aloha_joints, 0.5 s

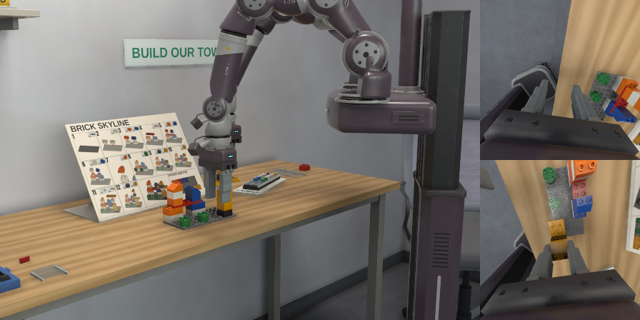R joints -31 45 28 78 0 29 156, 437 34 928, 0 0 -100, 81 -59 0, 31. L joints 4 35 44 88 -2 13 -128, 413 219 893, 0 1 -100, 81 -58 0, 47. Torso joints 821. Base. Camera 81 1600 1261, 19 -96 -19, -98 -19 -1
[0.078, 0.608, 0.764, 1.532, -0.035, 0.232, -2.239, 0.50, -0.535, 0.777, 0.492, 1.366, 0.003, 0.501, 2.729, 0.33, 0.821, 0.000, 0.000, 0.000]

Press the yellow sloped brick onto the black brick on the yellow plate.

[0.078, 0.608, 0.764, 1.532, -0.035, 0.231, -2.239, 0.50, -0.533, 0.781, 0.493, 1.364, 0.003, 0.499, 2.727, 0.01, 0.821, 0.000, 0.000, 0.000]
